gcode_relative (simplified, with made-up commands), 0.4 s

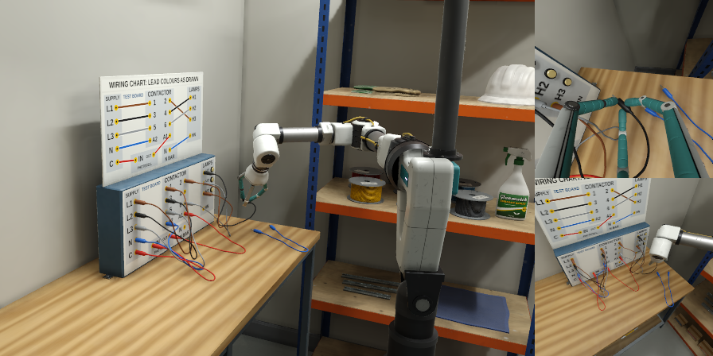R 527 -608 977, 28 -57 -77, -75 37 -55, 14, tips 0 -20 200, 10 2 197, -10 3 197. Base. Camera 270 1229 1525, 10 -97 -24, -99 -11 5

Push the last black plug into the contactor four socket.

G91 G1 X8.9 Y75.4 Z48.7 A-10.5 B7.7 C7.0 S0.1
